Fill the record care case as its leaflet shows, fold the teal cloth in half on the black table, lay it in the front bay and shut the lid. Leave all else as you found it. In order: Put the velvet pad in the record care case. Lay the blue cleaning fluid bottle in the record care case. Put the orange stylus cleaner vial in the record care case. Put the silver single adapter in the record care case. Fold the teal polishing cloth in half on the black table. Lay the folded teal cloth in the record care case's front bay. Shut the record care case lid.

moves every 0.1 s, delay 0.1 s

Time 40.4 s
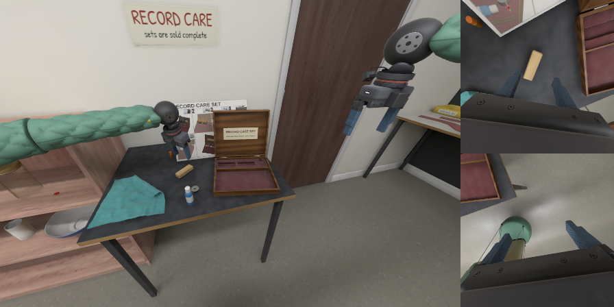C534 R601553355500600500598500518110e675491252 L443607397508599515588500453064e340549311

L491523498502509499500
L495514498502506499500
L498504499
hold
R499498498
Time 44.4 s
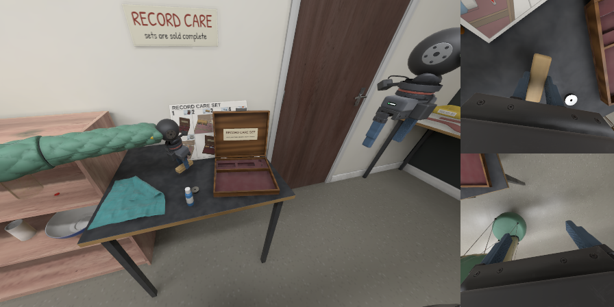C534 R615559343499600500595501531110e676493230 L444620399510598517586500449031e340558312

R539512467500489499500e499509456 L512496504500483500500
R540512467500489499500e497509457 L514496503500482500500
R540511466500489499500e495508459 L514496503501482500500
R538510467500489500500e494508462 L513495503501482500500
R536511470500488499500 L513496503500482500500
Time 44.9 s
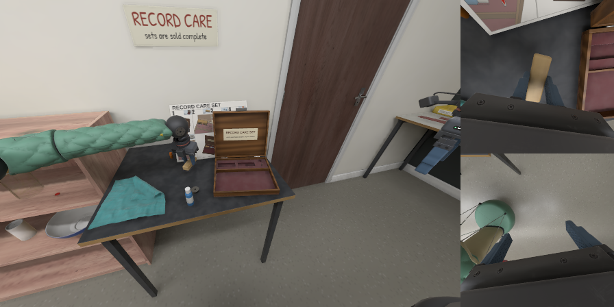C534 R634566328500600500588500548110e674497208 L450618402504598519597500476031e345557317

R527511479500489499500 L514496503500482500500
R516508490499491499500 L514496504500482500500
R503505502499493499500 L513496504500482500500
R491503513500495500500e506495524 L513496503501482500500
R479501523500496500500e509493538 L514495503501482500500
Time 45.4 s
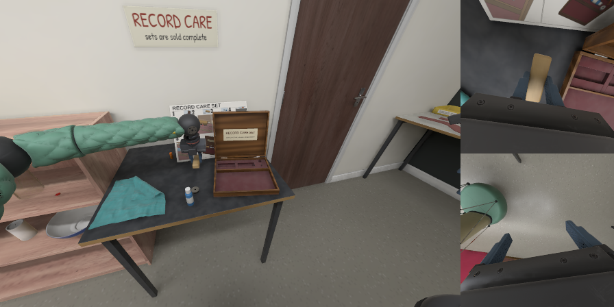C534 R646572321500600500577500564110e673500199 L459617404497598519599500515031e355556326

R470499530 L513495503500482500500
R465498534 L513495502500482500500
R463497536 L514495502500482499500
R463497536501500500500 L514495502500482499500
R461496537 L514495502501482500500
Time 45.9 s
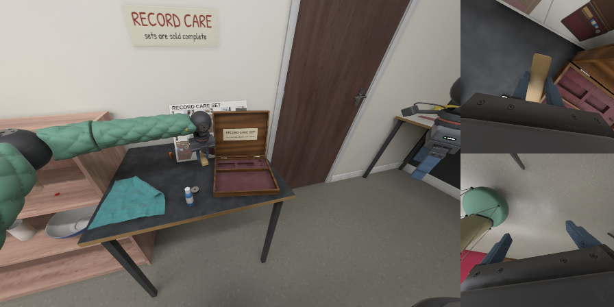C534 R631572336500600499575500566110e679501220 L466615406491598517590500544031e362555331

R465497533 L513496501501484500500
R469497529 L511496501500485500500
R473497525e506524553 L509496501500487500500
R477497521 L508496500501490500500
R481497517 L506497500500491500500
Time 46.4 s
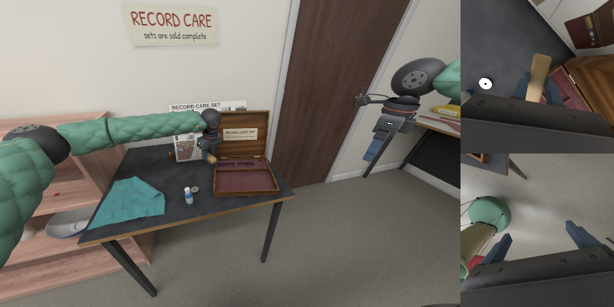C534 R612571355500600500575500566110e685514254 L473614407486598514571500571031e371554336

R482497516 L506497500500492500500
R482497516500501500500e489483530 L507498500500492500500
R480498518e479457526 L508498501500489500500
R478497521e472448528 L509498501500487500500
R479497519e477464527 L511498501501486500500
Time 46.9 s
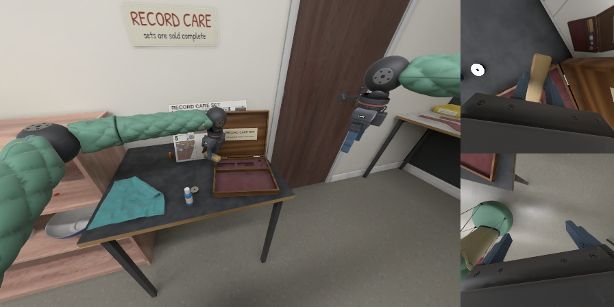C534 R602570366501600499576500565110e677501268 L477613408483598511557500582031e377554339

R484497514501500501500e484480523 L514497502501483499500
R492498508 L515497502500482500500
R497498502 L515497501500482500500
L516499501501482500500
L514499502501482500500
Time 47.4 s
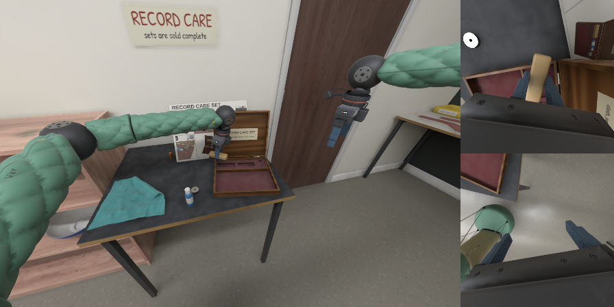C534 R596570372500600500576500565110e673496272 L485613409481598506527500596031e387555344

L513499502500483500500
L512501502500484499500
L511506501500487500500
L507514500500491500500
L504518499501494500500
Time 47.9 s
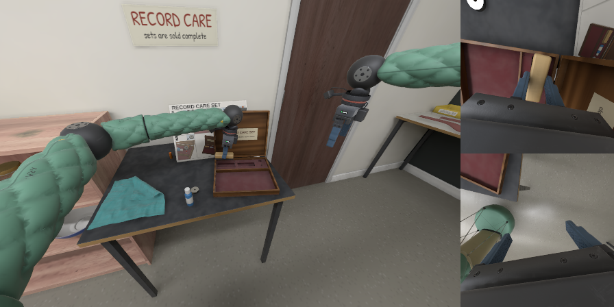C534 R596570372500600500576500565110e673496272 L492615411480598500500500600031e394557346

L502516499
L500510499
hold
hold
hold
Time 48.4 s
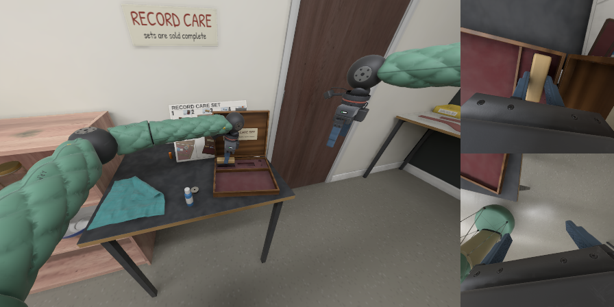C534 R596570372500600500576500565110e673496272 L493622411480598500495499600031e395561347

hold
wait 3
R498497497
hold
R499497498
hold
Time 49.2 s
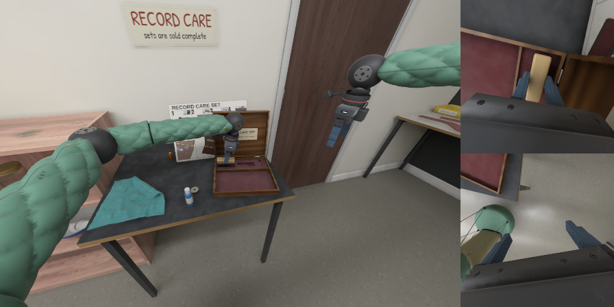C534 R596570371500600500576500565110e673495272 L493622411480598500495499600031e395561347

hold
L500499499
L500503499499499499500
L500508499499499498500
L500510499
L500509499
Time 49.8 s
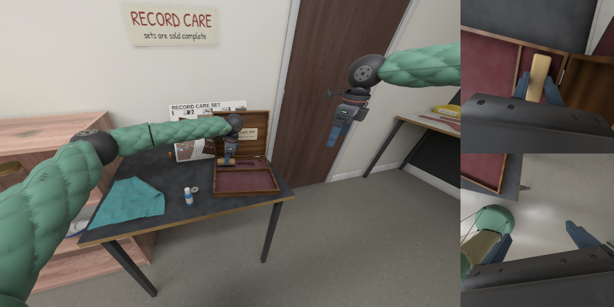C534 R596570371500600500576500565110e673495272 L494626411482598499494500600031e395563347

L500507499
L499505499
L499502499
hold
hold
L499500499500500500510
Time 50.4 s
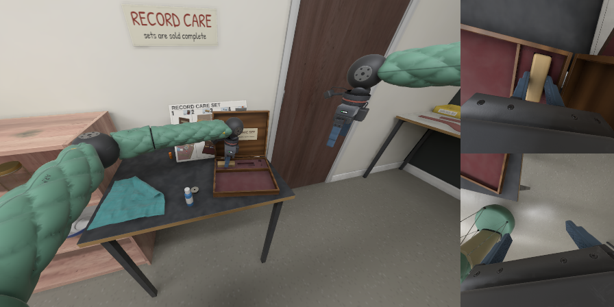C534 R596570371500600500576500565110e673495272 L494629411481598499494500600031e395565347

hold
hold
hold
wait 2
R503500494 L500492499
R509503489 L500485499
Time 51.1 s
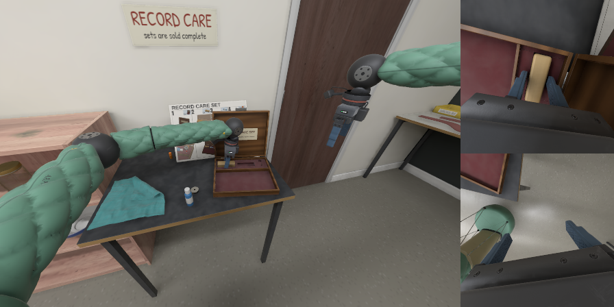C534 R596570371500600500576500565110e673495272 L494629411481598499494500600041e395565347

R517506482500501500500 L500479498
R523508476500502500500e512516479 L500475497500500499516
R525510473500502500500e502493471 L502481496
R526510471500503499500e491471466 L502492495500500498500
R528511470500503499500e486465465 L502499493500500496500
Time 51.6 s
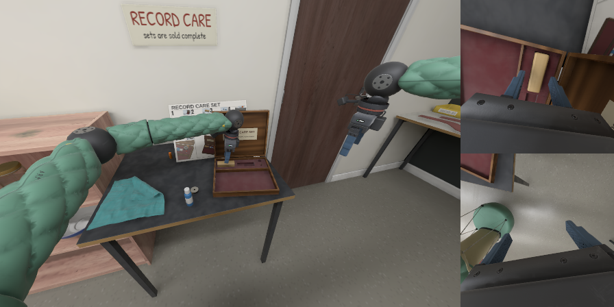C534 R605574362499600500577501564110e678501259 L494619410482598499494500600057e394560347

R532513468500503499500e491478463 L499503488501500492500
R537515464500503499500e496490461 L496504482501500489500
R538516465500503500500e497496463 L486499477501500485500
R539517467500503500500 L476492474501500482500e449516475
R539520473499503499500 L467488473501500481500e443517468
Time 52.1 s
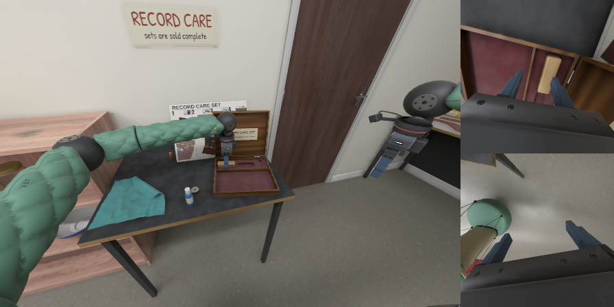C534 R624583344499600500581500559110e674488233 L492620403499600500495500600057e382567341

R540523481499504499500e503506487 L463483473501500481500
R538527496500504499500e511518502 L460482475500500482500
R536530511500504499500 L459480475500500482500
R527529527499504499500 L459479475500500482500
R518525539500504499500 L460480475501500483500
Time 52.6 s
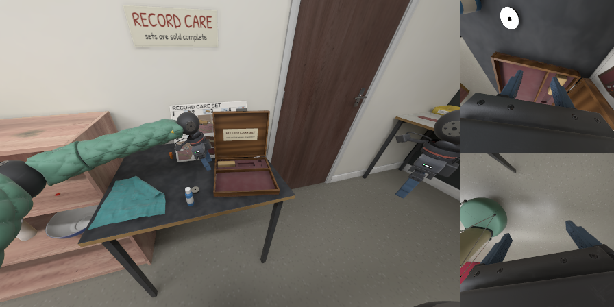C534 R646597339500600500585500553110e676492226 L473612390534594502494500600057e350575320

R512522547500503499500 L460482475501500482500
R507519549500502500500 L462484474500500482500
R503518551501502500500 L465488472501500481500
R502517551501502499500 L472494471501500481500
R502516550500502499500 L478502472501500482500
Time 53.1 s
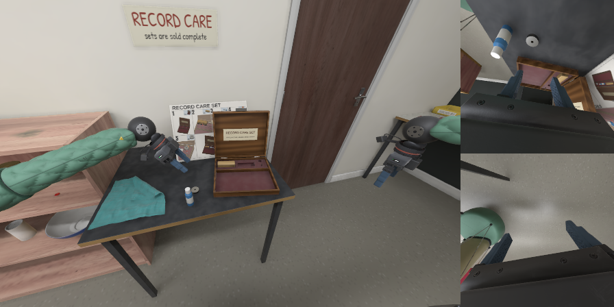C534 R653610364499600500588501548110e685511249 L453603376563578504494499600057e326583290

R501516549500502500500 L483508473501501482500
R501513543501502500500 L489511476501501484500
R501511537 L493514478500500486500e491516468
R502510533501502499500 L496515479500500488500e493513473
R502510532e495590530 L499516481501500489500
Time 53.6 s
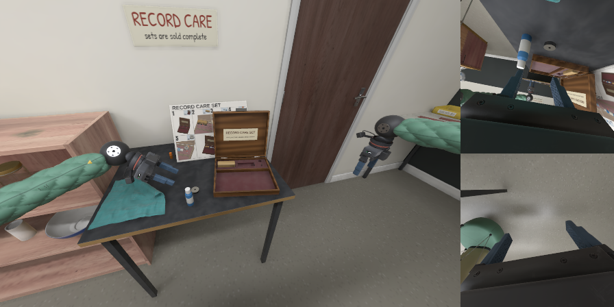C534 R654618389499600500589501546110e690544268 L445608362583555505494500600057e316592265

R501511534e488587534 L501518482501500489500
R500511536500501499500 L502518483500500490500
R500513542500502499500 L501515487500500492500
R500514547501502500500 L501510491500500495500
R500514547501502500500 L501505494500500497500
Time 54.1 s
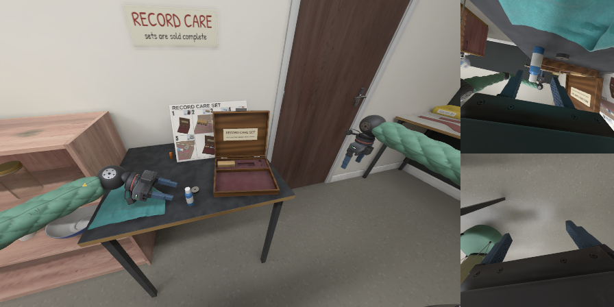C534 R656626412500600499591501542110e680588291 L445618353593537506494500600057e314600252

R500512540
R500507528500501499500
R500503517
R500499507501500499500
hold
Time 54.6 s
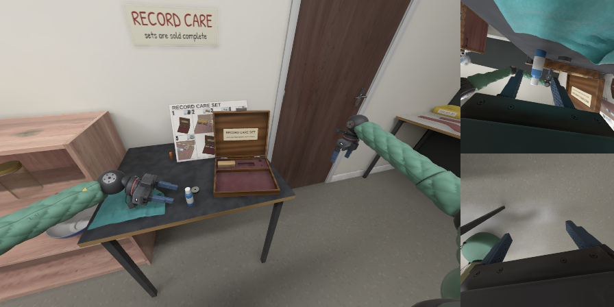C534 R657632428500600499591501540110e671597304 L446619352593536506494500600057e314600251

L500499499
hold
hold
hold
R499498499 L503500499500501500488
L508502500
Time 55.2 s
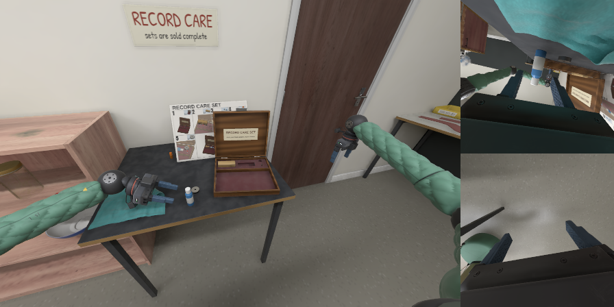C534 R657632428500600500591500541110e671597304 L446619352593536506494500600057e315601251

L516505501
L521507502501500500500
L520507501
L517506500
L514504500500500500500
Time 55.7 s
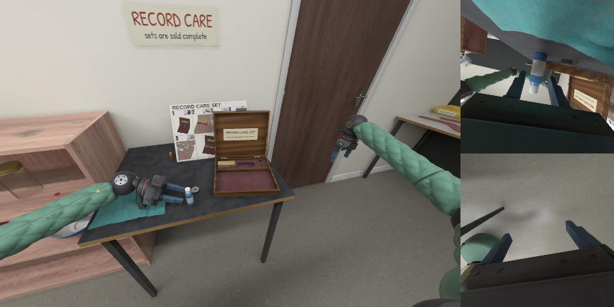C534 R657632428500600500591500541110e671597304 L454622353593536505495500600045e318605257

L509502500
L504500499
hold
hold
L499499499500500500479
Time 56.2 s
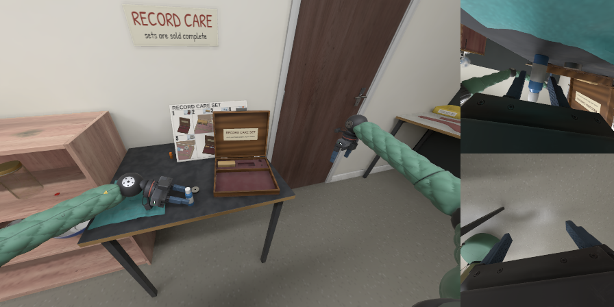C534 R657632428500600500591500541110e671597304 L459624353593536505495500600045e320607260

hold
hold
hold
hold
hold
R496493497 L499493499500500500496
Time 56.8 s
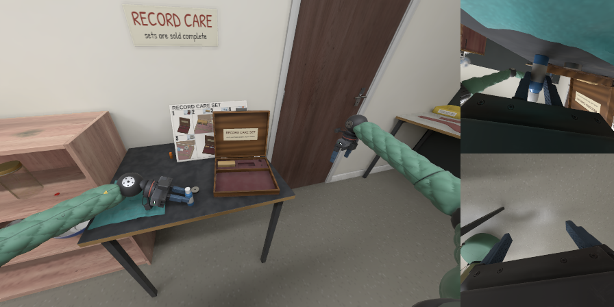C534 R657632428500600500591500541110e671597304 L459624353593536505495500600027e320607260

R491487495500501500500 L500486499
R485477491500502500500 L502478501500500502500
R478469487500502500500 L505473504500500504500e502486520
R473462485500502500500e501492503 L510478510500500507500e506484530
R470459484500503500500e503483504 L516487515500500511500
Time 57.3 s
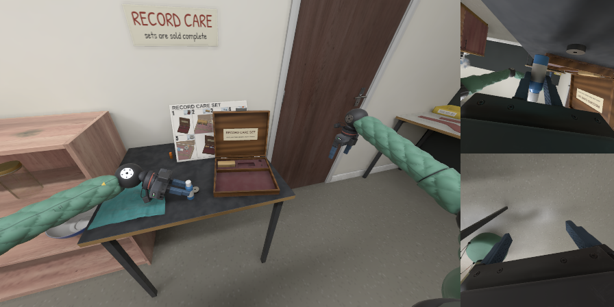C534 R649622424500600500592500538110e672595303 L461614355591540505495500600027e319603264

R469456484500503500500e505475504 L521491520500500515500
R469456483500503500500e504474505 L524492522499500518500
R469456483500503500500e501477508 L525493523499500519500
R469456483500503501500e499478510 L525493523500500519500
R468456483500503501500e497481512 L525493524500500519500
